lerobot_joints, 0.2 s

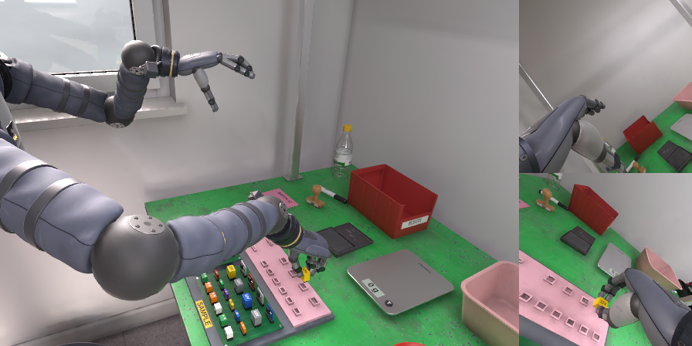R joints 67 52 -89 83 46 -42 54, 640 -317 846, 3 1 -100, 100 -5 3, 11, tips 15 34 124, 24 60 125, 6 60 125, -10 41 58, -21 39 53. L joints 60 13 -50 117 4 -83 47, 587 -27 1191, 64 -18 -74, -72 20 -67, 96, tips 15 12 123, 21 -106 124, 4 -106 125, -13 -107 122, -28 -104 102. Torso joints 724. Base. Camera 239 -823 1421, 42 78 -46, 89 -46 3
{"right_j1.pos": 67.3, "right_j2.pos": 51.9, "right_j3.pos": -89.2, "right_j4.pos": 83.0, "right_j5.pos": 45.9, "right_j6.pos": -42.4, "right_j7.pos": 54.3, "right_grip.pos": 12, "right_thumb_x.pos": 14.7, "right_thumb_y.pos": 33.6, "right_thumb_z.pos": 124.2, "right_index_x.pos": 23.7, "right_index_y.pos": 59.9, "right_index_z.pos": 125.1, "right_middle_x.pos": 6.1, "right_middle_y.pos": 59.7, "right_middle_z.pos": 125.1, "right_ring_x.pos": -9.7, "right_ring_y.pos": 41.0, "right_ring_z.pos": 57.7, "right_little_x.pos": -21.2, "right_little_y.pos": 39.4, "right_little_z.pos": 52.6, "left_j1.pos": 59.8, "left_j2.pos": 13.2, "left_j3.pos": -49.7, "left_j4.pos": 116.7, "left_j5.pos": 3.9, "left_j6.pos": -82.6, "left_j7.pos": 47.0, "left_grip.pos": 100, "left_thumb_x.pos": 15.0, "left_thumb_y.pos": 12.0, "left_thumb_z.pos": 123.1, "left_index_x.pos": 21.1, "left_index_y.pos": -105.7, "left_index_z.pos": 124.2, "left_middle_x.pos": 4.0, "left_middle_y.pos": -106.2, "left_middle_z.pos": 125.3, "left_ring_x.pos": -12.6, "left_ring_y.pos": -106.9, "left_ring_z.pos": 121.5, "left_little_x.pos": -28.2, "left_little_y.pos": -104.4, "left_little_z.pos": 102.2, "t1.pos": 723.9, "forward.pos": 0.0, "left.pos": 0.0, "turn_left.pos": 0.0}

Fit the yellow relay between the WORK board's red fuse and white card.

{"right_j1.pos": 66.8, "right_j2.pos": 50.3, "right_j3.pos": -89.3, "right_j4.pos": 89.8, "right_j5.pos": 40.2, "right_j6.pos": -47.3, "right_j7.pos": 63.3, "right_grip.pos": 0, "right_thumb_x.pos": 15.9, "right_thumb_y.pos": 46.5, "right_thumb_z.pos": 120.0, "right_index_x.pos": 23.0, "right_index_y.pos": 54.0, "right_index_z.pos": 122.9, "right_middle_x.pos": 5.7, "right_middle_y.pos": 53.4, "right_middle_z.pos": 122.2, "right_ring_x.pos": -9.7, "right_ring_y.pos": 41.9, "right_ring_z.pos": 55.9, "right_little_x.pos": -21.2, "right_little_y.pos": 40.4, "right_little_z.pos": 51.8, "left_j1.pos": 60.0, "left_j2.pos": 13.1, "left_j3.pos": -49.6, "left_j4.pos": 116.6, "left_j5.pos": 4.0, "left_j6.pos": -82.8, "left_j7.pos": 47.0, "left_grip.pos": 100, "left_thumb_x.pos": 15.0, "left_thumb_y.pos": 12.0, "left_thumb_z.pos": 123.1, "left_index_x.pos": 21.1, "left_index_y.pos": -105.7, "left_index_z.pos": 124.2, "left_middle_x.pos": 4.0, "left_middle_y.pos": -106.2, "left_middle_z.pos": 125.3, "left_ring_x.pos": -12.6, "left_ring_y.pos": -106.9, "left_ring_z.pos": 121.5, "left_little_x.pos": -28.2, "left_little_y.pos": -104.4, "left_little_z.pos": 102.2, "t1.pos": 722.5, "forward.pos": 0.0, "left.pos": 0.0, "turn_left.pos": 0.0}
